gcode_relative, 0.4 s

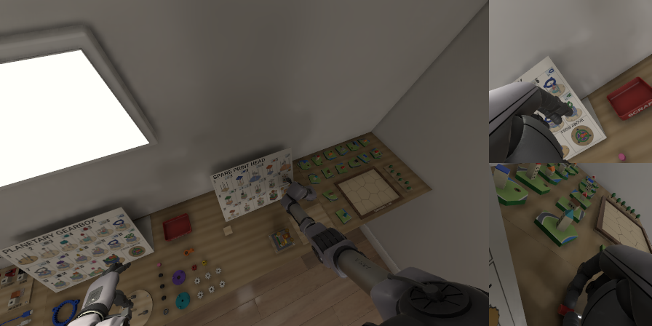R 395 -507 0, 0 0 -100, -14 -99 0, 0, tips 15 37 108, 22 54 110, 5 44 66, -12 41 58, -27 38 53. L 369 320 271, 0 0 -100, -100 0 0, 96, tips 15 12 123, 26 -105 124, 5 -106 125, -16 -106 122, -40 -102 103. Base. Head -28 58. Camera 221 -32 961, 47 -25 -85, -47 -88 0

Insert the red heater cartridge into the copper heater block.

T1 G91 G1 X-1.5 Y-16.3 Z-0.2
T1 M100 (middle) 0.0 1.0 -0.5
T1 M100 (ring) -0.1 0.9 -0.9
